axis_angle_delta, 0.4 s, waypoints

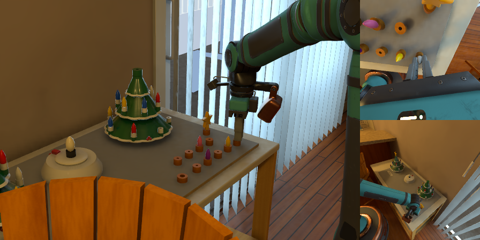R 616 -207 39, 0 0 -100, 62 -79 0, 12. Camera -260 655 613, 73 -55 -40, -59 -80 2

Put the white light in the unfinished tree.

position: 0.9 0.4 3.0; gripper: 0.9
